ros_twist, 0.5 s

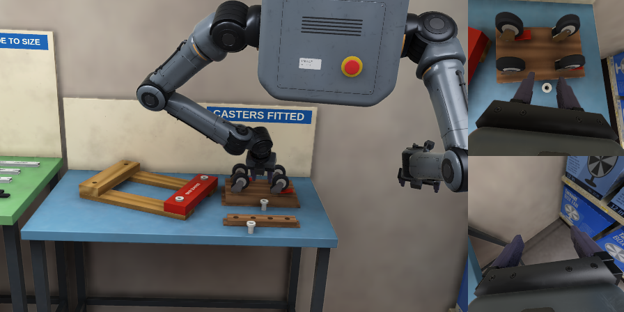R 315 -357 159, 70 -28 -65, -34 -94 4, 94. L 335 162 122, 57 -4 -82, -5 -100 1, 45. Base. Camera -1250 47 761, 93 13 -34, 15 -99 5

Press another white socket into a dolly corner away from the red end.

right_twist: {linear: {x: 0.000, y: 0.000, z: 0.000}, angular: {x: 0.00, y: 0.00, z: 0.00}}
right_gripper: {position: 0.094}
left_twist: {linear: {x: -0.011, y: -0.026, z: -0.058}, angular: {x: 0.02, y: -0.08, z: -0.05}}
left_gripper: {position: 0.045}
cmd_vel: {linear: {x: 0.000, y: 0.000}, angular: {z: 0.000}}
